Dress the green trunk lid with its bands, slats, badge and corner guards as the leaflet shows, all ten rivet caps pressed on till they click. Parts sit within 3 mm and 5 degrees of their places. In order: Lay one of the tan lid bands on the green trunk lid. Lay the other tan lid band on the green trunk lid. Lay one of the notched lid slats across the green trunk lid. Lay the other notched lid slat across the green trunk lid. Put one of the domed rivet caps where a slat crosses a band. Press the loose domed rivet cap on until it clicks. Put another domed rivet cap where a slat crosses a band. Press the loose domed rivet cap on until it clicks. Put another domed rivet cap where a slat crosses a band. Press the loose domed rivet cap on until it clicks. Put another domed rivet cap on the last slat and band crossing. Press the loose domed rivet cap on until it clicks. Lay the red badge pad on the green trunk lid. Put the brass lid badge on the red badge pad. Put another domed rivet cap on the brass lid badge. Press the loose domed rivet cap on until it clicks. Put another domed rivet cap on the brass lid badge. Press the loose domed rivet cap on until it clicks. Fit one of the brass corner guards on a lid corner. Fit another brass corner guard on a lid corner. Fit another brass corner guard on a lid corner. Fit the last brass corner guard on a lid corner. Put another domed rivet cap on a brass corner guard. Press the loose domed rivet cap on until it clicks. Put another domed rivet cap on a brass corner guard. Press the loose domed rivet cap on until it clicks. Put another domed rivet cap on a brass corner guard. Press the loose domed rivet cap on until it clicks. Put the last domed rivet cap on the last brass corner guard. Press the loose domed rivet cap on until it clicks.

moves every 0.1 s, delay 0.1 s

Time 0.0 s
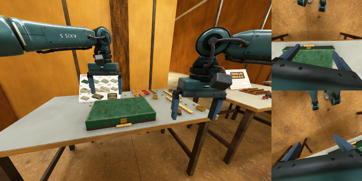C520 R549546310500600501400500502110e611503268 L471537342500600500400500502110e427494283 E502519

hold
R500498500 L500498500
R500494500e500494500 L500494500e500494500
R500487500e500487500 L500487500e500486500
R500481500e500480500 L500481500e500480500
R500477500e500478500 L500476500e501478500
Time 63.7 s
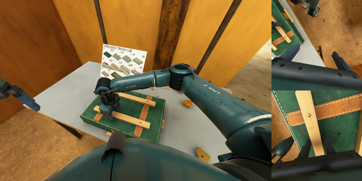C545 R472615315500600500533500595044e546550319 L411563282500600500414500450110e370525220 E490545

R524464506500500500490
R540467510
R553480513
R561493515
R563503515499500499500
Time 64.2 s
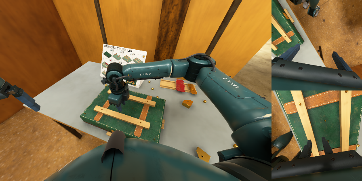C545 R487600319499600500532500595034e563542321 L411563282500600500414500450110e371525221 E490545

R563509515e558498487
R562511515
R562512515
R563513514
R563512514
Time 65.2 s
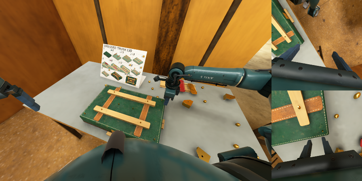C545 R548609335500600500532500595034e615543297 L411562282500600500414500450110e370525221 E490545

R562511515
R561510515
R562511514
R562511514
R562512514
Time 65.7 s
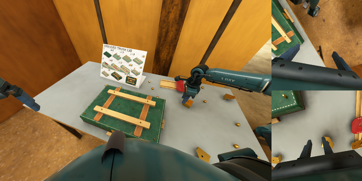C545 R581615343500600499532501595034e626542284 L411563282500600500414500450110e370525221 E490545

R562512515
R561511515
R560510514
R553509512
R545508511e494502510
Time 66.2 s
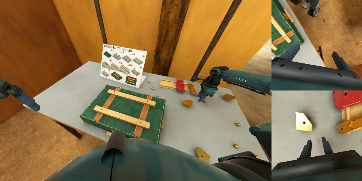C545 R616622352500600499533501595034e627543282 L411563282500600500414500450110e370525221 E490545

R532506509
R521503506
R511502503
R505501501
hold
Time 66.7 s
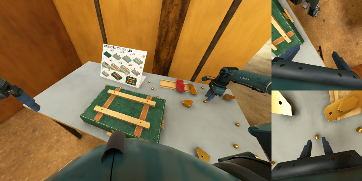C545 R632625356500600499532500595034e624545286 L411563282500600500414500450110e370525221 E490545

hold
R500500500
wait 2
R500505500
R499510499501500501500
R499516499
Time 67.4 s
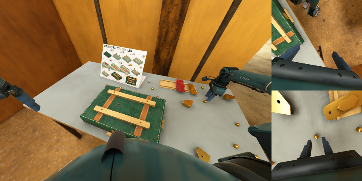C545 R632625356500600500532500595034e624545286 L411563282500600500414500450110e370525221 E490545

R500519499
R500516500
R500511500
R500505500
hold
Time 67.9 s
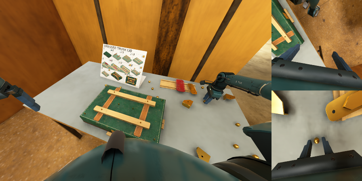C545 R632633356499600500532500595034e623548287 L411563282500600500414500450110e370525220 E490545

hold
R500500500500500500466
hold
hold
hold
hold
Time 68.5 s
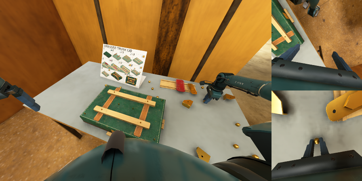C545 R632634356499600500532500595018e623549287 L411563282500600500414500450110e370525221 E490545

hold
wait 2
R498493500
R494485499
R482475498
R469470495
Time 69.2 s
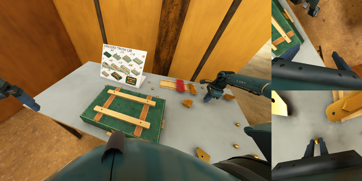C545 R631631356499600500532500595018e624547286 L411563282500600500414500450110e370525220 E490545

R455471494
R446477492
R441484491499500500500
R439488491
R439490491
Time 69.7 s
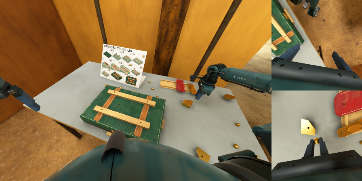C545 R604617351500600501532499595018e627542282 L411563282500600500414500450110e370525221 E490545

R438491491e492497514
R437491491500500500500e488497519
R438492492e485499522
R438492491e481501525
R438492491e478501527
